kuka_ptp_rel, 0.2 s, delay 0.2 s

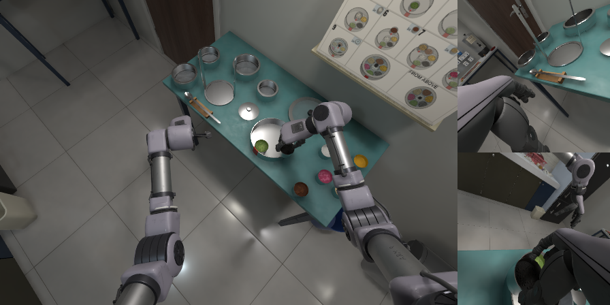R joints 14 21 87 58 -94 -76, 467 -311 908, 0 0 -100, 17 98 0, 34, tips 14 11 124, 23 77 126, 5 44 66, -12 41 58, -27 38 54. L joints 26 -13 63 164 53 -172, 622 36 893, 0 1 -100, -100 -1 0, 96, tips 15 12 123, 26 -105 124, 5 -106 125, -16 -106 122, -40 -102 103. Torso joints 587. Base. Camera 214 -15 1674, 35 -9 -93, -26 -97 0

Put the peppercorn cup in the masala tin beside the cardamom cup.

R: PTP_REL {A1 0.92, A2 -0.84, A3 -1.79, A4 -0.77, A5 0.00, A6 -1.39}
R: GRIP(19.3)
R: SET_thumb({thumb_x -0.1, thumb_y -1.1, thumb_z 0.1})
R: SET_index({index_x 0.0, index_y 1.0, index_z 0.0})
R: SET_middle({middle_x 0.0, middle_y 1.0, middle_z -1.3})
L: PTP_REL {A1 0.06, A2 0.03, A3 -0.05, A4 0.03, A5 -0.01, A6 -0.01}
